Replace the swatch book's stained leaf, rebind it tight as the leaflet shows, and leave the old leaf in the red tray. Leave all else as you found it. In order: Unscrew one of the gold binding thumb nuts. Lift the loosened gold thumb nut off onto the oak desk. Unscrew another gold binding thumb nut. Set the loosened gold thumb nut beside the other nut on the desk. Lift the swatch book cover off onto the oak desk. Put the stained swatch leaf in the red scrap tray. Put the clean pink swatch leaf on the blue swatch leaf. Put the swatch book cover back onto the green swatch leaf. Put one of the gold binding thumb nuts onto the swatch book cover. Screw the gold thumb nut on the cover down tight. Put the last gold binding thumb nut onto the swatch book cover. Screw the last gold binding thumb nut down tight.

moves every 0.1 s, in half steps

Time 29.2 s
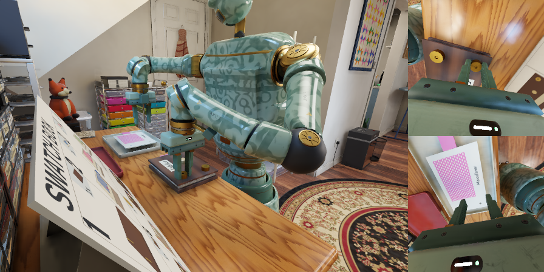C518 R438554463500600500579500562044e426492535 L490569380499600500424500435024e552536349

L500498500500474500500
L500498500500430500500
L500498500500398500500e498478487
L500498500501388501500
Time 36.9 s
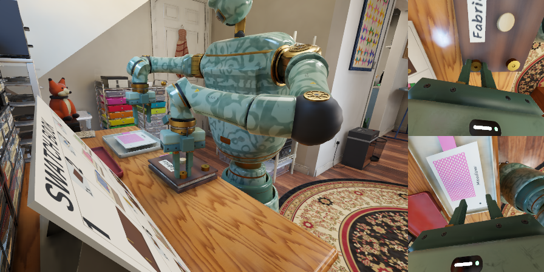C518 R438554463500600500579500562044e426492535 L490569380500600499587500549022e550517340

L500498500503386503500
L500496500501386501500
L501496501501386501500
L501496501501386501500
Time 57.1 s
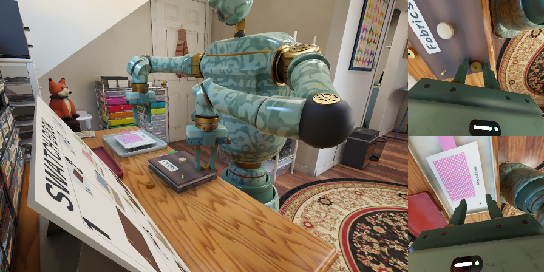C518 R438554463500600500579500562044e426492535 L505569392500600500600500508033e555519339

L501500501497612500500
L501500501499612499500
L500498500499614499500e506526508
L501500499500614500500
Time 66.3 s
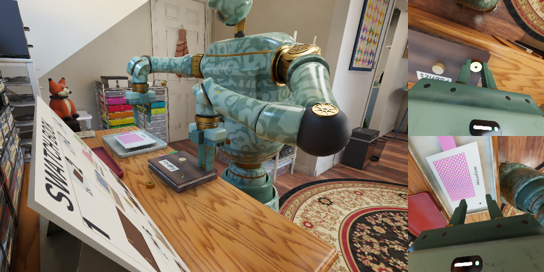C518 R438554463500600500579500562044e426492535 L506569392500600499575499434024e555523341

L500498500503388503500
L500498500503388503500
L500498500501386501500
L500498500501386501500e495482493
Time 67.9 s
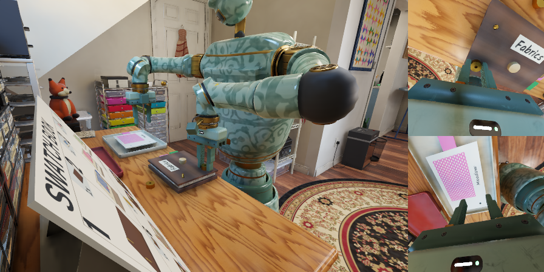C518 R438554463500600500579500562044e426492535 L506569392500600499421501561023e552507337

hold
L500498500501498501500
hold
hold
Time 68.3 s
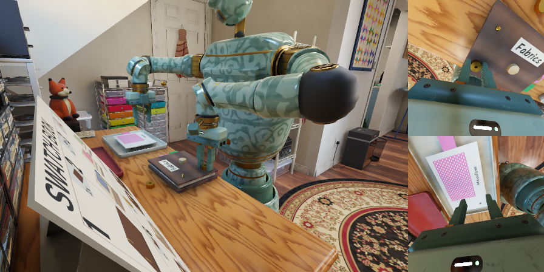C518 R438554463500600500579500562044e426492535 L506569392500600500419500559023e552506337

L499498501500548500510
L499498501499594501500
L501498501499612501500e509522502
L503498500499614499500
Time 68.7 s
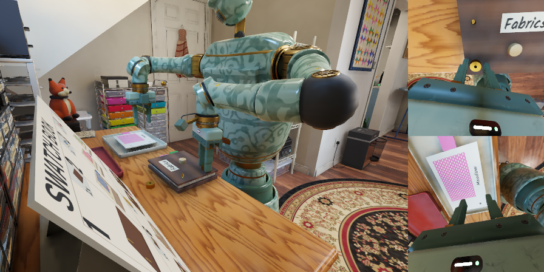C518 R438554463500600500579500562044e426492535 L505569392499600500471500596033e553509337

L503500500499614499500
L500500500497614500500
L501500501497614500500e504524504
L500500500497614500500
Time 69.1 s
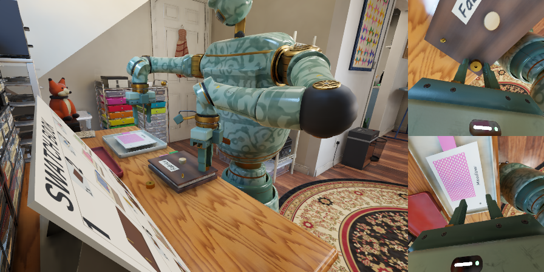C518 R438554463500600500579500562044e426492535 L505569392499600500552500586033e554513338

L500500500499614499500
L500498500499614499500
L501498501497612500500e505522507
L501500501497612500500
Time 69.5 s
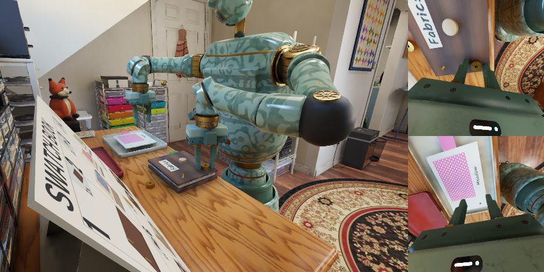C518 R438554463500600500579500562044e426492535 L505569392500600500598500519033e554517339

L501500501497614500500
L500500500499614499500
L500500500499614499500e506524508
L501500499497614500500
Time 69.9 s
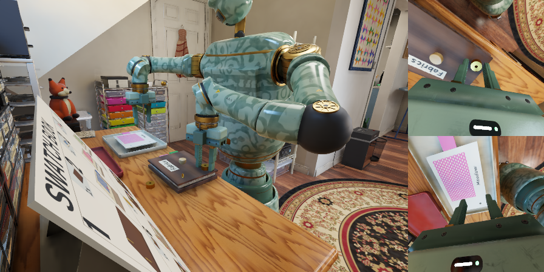C518 R438554463500600500579500562044e426492535 L505569392500600500586500448033e555521340

L503500500497614500500
L501500501499612499500e505526510
L501500501499612499500
L500500500500614500500
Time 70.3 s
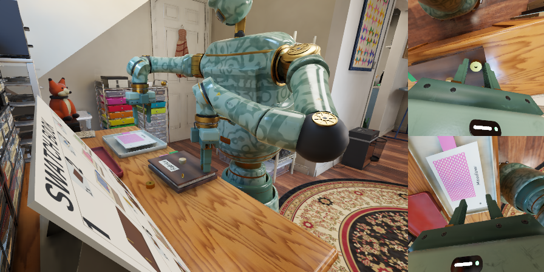C518 R438554463500600500579500562044e426492535 L505569392500600500509500400033e556526342

L500498500500614500500
L500498500497614500500e504528514
L500500500497614500500
L501500501499606499500
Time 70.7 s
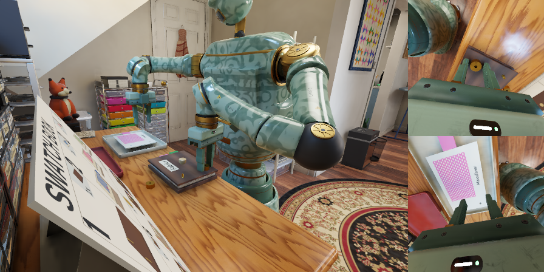C518 R438554463500600500579500562044e426492535 L505569392500600500439500421033e557532345

L501500501500566500500
L501500501500524500500
hold
hold
hold
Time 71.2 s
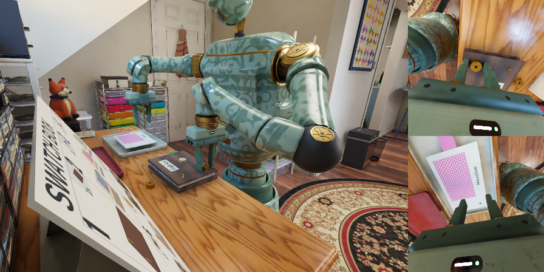C518 R438554463500600500579500562044e426492535 L505569392500600500419500442033e558533346

L501498499500500500466
hold
hold
hold
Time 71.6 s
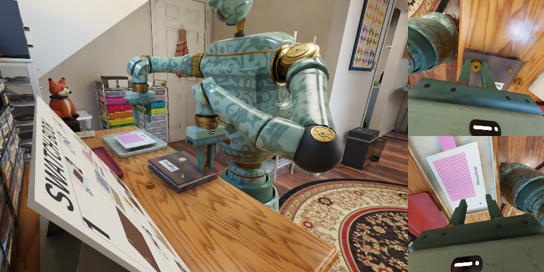C518 R438554463500600500579500562044e426492535 L505569392500600500419500442022e558533346

L500500500500474500500
L500498500500430500500e497488492
L500498500501398501500
L500498500501388501500
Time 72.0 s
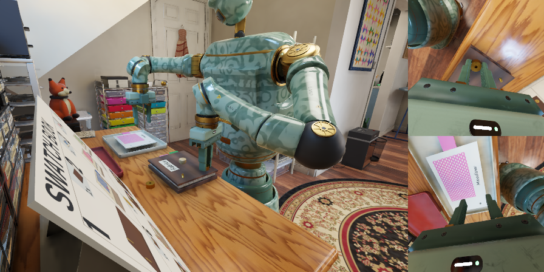C518 R438554463500600500579500562044e426492535 L506569392500600500460500408022e557531344

L500498500501386501500
L500498500501386501500e495478490
L500498500501386501500
L500498500501388501500
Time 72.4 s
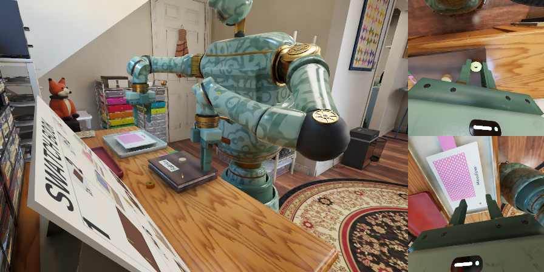C518 R438554463500600500579500562044e426492535 L506569392500600499542500409022e556525342

L500498500501388501500
L500498500501386501500e497480492
L500498500503386503500
L500498500503386503500
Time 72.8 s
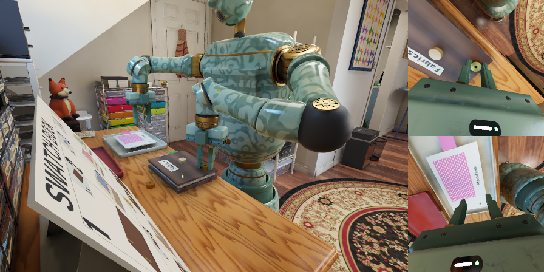C518 R438554463500600500579500562044e426492535 L506569392500600499595500470022e555520340

L500498500501386501500
L500498500501386501500
L500498500503386503500e498484496
L500498500503386503500
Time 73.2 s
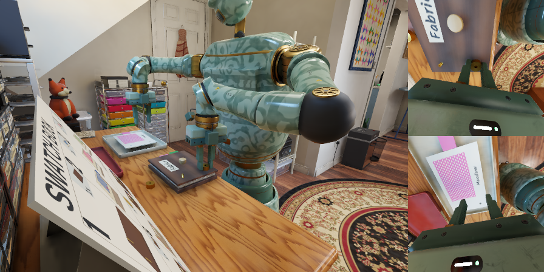C518 R438554463500600500579500562044e426492535 L505569392500600500586500551022e554515338

L500498500501386501500
L501498501501388501500
L501498501501388501500e499486499
L500498503501386501500
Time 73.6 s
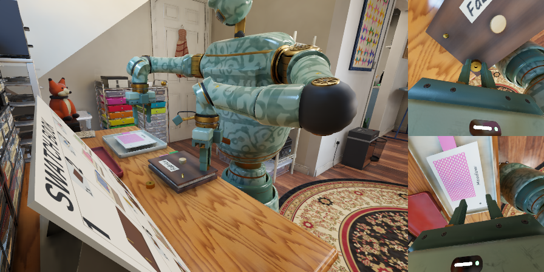C518 R438554463500600500579500562044e426492535 L505569392500600499520501598022e553511338

L500498503503386503500
L500498503503386503500
L501498501501386501500
L500498503501386501500e497486497
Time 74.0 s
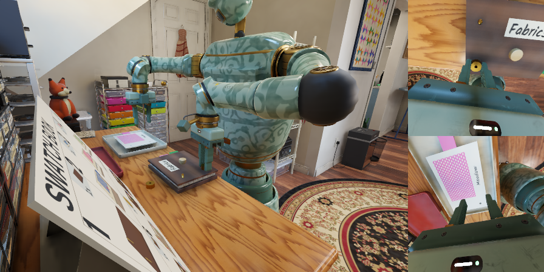C518 R438554463500600500579500562044e426492535 L505569392500600499449501586022e552507337

L501494501501412501500
L501490501501456501500
L501482501
L500472500
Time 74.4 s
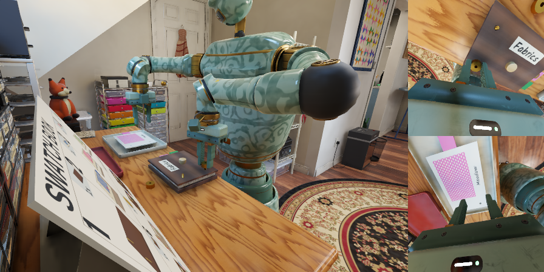C518 R438554463500600500579500562044e426492535 L506566392499600499419500559022e552505337

L500474500
L501486501
hold
hold
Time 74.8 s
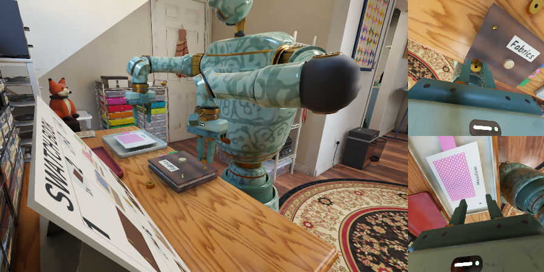C518 R438554463500600500579500562044e426492535 L506564392500600499419500559022e551502336

L488500492
L476498482
L458498469
L443496455
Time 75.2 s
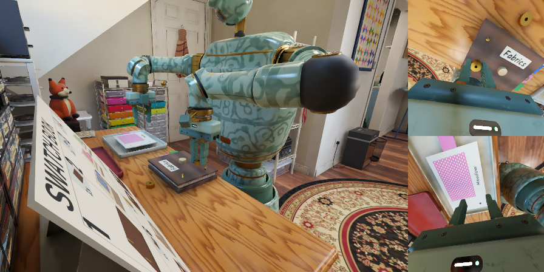C518 R438554463500600500579500562044e426492535 L499564387500600500419500559022e551502337

L430496446
L423496442
L423498442
L429502445e474514512
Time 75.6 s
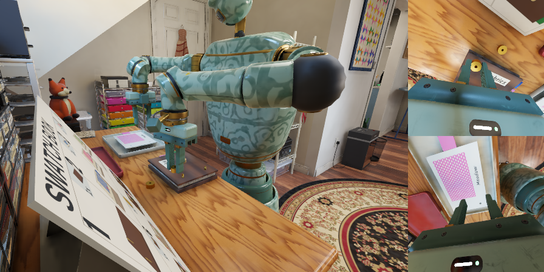C518 R438554463500600500579500562044e426492535 L483563375500600500419500559022e546502338

L442516454
L457530467
L476544482
L491550492
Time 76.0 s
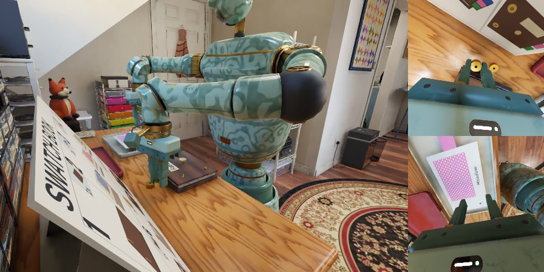C518 R438554463500600500579500562044e426492535 L476569368500600500419500559022e542507341

L499546499
L500534500
L501518501
L501508501
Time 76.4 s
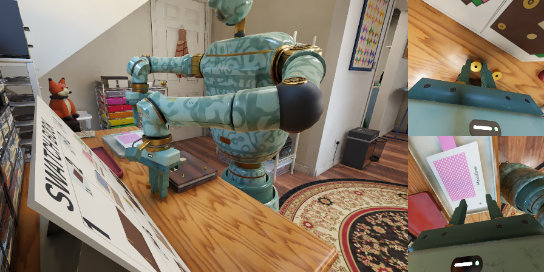C518 R438554463500600500579500562044e426492535 L475577368499600499420500559022e542512342

hold
L500500500
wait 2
L501500501500500500516
hold
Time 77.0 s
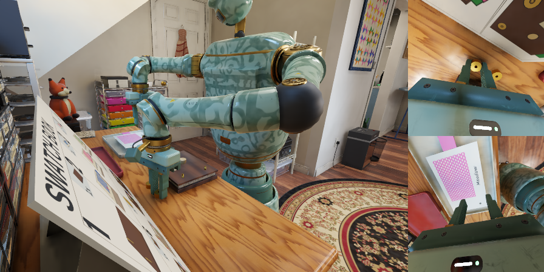C518 R438554463500600500579500562044e426492535 L475577368499600499419500559033e542512342

hold
hold
L500496500
L500488500
L501478501
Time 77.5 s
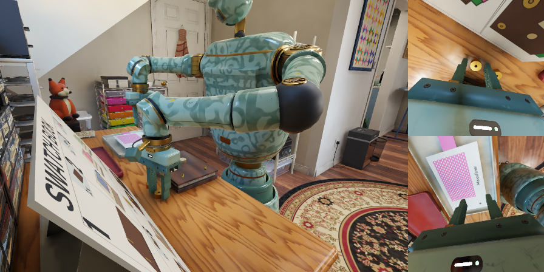C518 R438554463500600500579500562044e426492535 L475577368499600499420500559038e542512342

L501462501
L503450505500502500500
L507444517500506500500
L512448532500512500497
